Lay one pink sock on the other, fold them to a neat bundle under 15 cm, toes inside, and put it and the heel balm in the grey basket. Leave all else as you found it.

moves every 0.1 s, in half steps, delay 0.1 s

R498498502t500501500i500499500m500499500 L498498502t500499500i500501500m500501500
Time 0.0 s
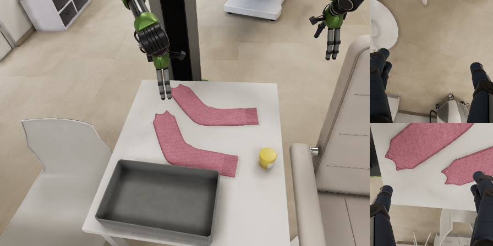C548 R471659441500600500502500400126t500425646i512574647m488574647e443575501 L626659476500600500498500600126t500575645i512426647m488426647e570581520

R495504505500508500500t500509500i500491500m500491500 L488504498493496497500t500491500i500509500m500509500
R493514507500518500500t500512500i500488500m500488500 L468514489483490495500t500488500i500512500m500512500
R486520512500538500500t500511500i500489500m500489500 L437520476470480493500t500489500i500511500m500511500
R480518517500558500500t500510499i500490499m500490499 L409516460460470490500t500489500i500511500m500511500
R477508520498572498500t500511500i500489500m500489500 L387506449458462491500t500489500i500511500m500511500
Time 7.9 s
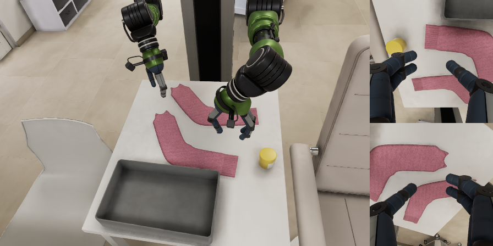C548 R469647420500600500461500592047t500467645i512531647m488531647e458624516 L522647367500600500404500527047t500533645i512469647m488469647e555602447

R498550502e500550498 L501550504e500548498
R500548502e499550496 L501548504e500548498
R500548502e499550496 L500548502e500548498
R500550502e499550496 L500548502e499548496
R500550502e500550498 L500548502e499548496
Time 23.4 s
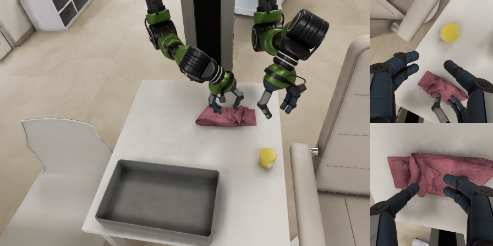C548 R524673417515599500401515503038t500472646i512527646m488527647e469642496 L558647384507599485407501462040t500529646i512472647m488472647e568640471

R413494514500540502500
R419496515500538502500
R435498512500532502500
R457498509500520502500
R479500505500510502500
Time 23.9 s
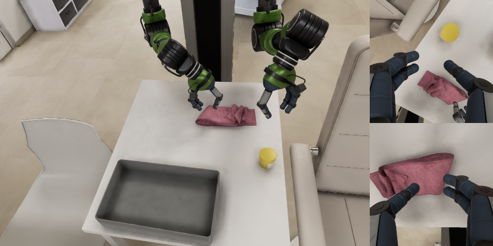C548 R507672420513599496406514530038t500472646i512527646m488527647e463645506 L558647384507599485407501462040t500529646i512472647m488472647e568640471

hold
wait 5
L498498502
hold
hold
R483500497498500498500
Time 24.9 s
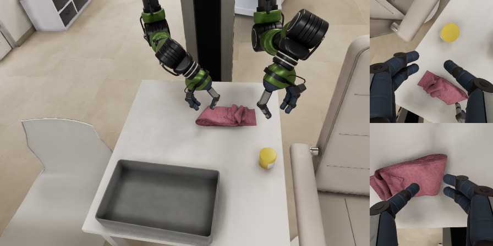C548 R505672420512599496406513533038t500472646i512527646m488527647e462646508 L558647384507599485407501462040t500529646i512472647m488472647e568640470

R470502493
R470518493
R479536495
R490544500
R494544501
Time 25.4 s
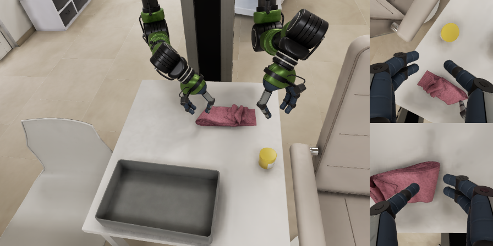C548 R500676418513599495407514533038t500472646i512527646m488527647e461646509 L558647384507599485407501462040t500529646i512472647m488472647e568640470

R498540500
R500534500t500504500i500496500m500496500
R502522502t500505500i500495500m500495500
R504510501t500505500m500495500
R506502499t500505500i500495500m500495500
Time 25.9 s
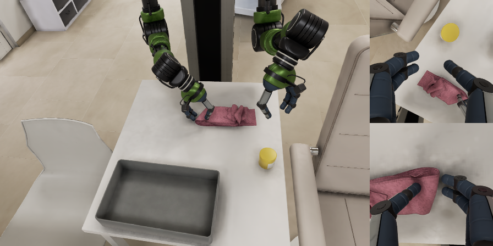C548 R500684418513599495407514533031t500475646i512524646m488524647e460646510 L558647384507599485407501462040t500529646i512472647m488472647e568640470

R508500499t500505500i500495500m500495500
R508498499t500505500i500495500m500495500
R508500499t500505500i500495500m500495500
R508500499t500505500i500495500m500495500
R506500499t500505500i500495500m500495500
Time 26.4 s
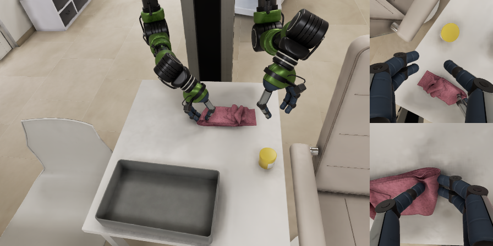C548 R502684417513599495407514533018t500482646i512517647m488517647e461646509 L558647384507599485407501462040t500529646i512472647m488472647e568640470

Rt500505500i500495500m500495500
R502500502t500505500i500495500m500495500
R500500502t500505500i500495500m500495500
Rt500506500i500494500m500494500
Rt500506500i500494500m500494500
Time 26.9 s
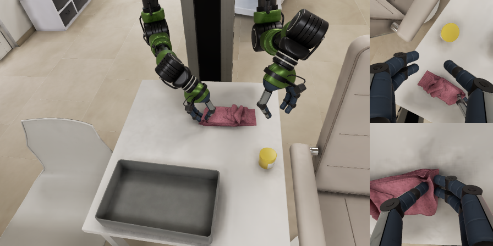C548 R503684417513599495407514533007t500487646i512512647m488510647e461646509 L558647384507599485407501462040t500529646i512472647m488472647e568640470

Rt500507499i500493499m500494499
Rt500501499i500492499m500493499
Ri500492499m500493499
R505492503i500492499m500493499
R512478502500498500500t500510497i500493497m500494497
